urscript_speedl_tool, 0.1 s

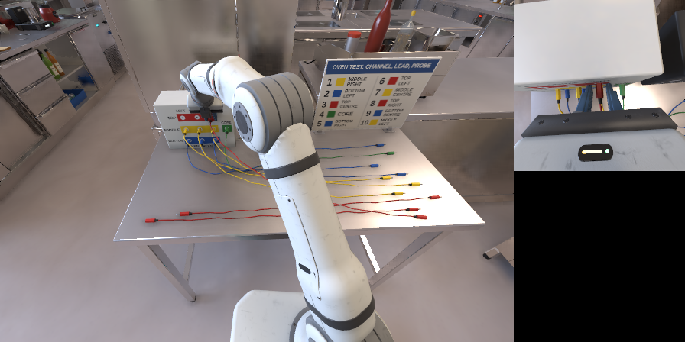R -175 427 702, -4 86 51, 100 1 6, 24. Base. Head 3 46. Camera 591, 0 72 70, 100 0 0

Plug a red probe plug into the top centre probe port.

speedl(in_tool([-0.057, -0.012, -0.113, 0.02, -0.02, -0.03]), a=5)
rq_move(198)
set_base([0.000, 0.000, 0.00])
set_head([0.00, 0.00])
